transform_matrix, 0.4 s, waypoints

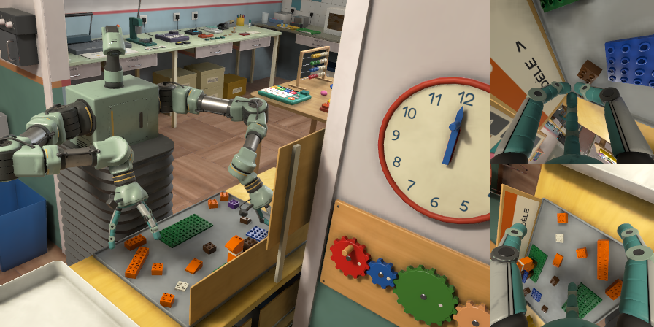R 497 -263 962, 48 -4 -88, -88 7 -48, 142, tips 0 -82 147, 71 41 147, -71 41 147. L 656 193 866, 60 22 -77, -72 -26 -64, 7, tips 0 12 147, 10 -6 146, -9 -6 146. Base. Camera 1359 -931 1723, -55 71 -44, 76 64 8
right matrix: -0.079 -0.876 0.475 0.497 -0.997 0.066 -0.044 -0.263 0.007 -0.477 -0.879 0.962; gripper: 0.142; thumb: 0.000 -0.082 0.147; index: 0.071 0.041 0.147; middle: -0.071 0.041 0.147
left matrix: 0.343 -0.722 0.601 0.656 -0.939 -0.264 0.219 0.193 0.001 -0.640 -0.768 0.866; gripper: 0.007; thumb: 0.000 0.012 0.147; index: 0.010 -0.006 0.146; middle: -0.009 -0.006 0.146
base: 0.000 0.000 0.000

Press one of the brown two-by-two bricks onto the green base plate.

left matrix: 0.608 -0.730 0.313 0.650 -0.787 -0.606 0.116 0.185 0.105 -0.317 -0.942 0.860; gripper: 0.047; thumb: 0.000 0.032 0.147; index: 0.028 -0.016 0.146; middle: -0.027 -0.016 0.146
